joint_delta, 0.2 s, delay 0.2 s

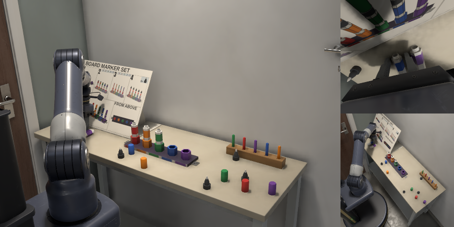R joints -44 59 51 5 74 -131, 471 419 16, -11 1 -99, -13 -99 0, 41. Torso joints 454. Base. Camera -555 -839 693, 74 56 -37, 59 -81 -3

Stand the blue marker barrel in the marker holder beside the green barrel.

R500501498500501500460 B500500500
